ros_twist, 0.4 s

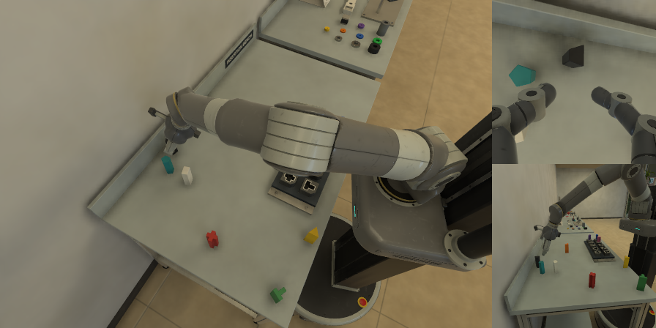R 739 -126 142, 33 -25 -91, -21 -96 19, 41, tips 0 -33 176, 30 125 157, 0 31 178, -30 125 157. Base. Camera 417 410 927, 7 -52 -85, -98 -19 3

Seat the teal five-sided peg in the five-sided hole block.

twist: {linear: {x: -0.059, y: 0.042, z: 0.001}, angular: {x: 0.00, y: 0.00, z: 0.00}}
gripper: {position: 0.042}
thumb: {thumb_x: 0.000, thumb_y: 0.000, thumb_z: 0.000}
index: {index_x: 0.000, index_y: 0.000, index_z: 0.000}
middle: {middle_x: 0.000, middle_y: 0.000, middle_z: 0.000}
ring: {ring_x: 0.000, ring_y: 0.000, ring_z: 0.000}
cmd_vel: {linear: {x: 0.000, y: 0.000}, angular: {z: 0.000}}
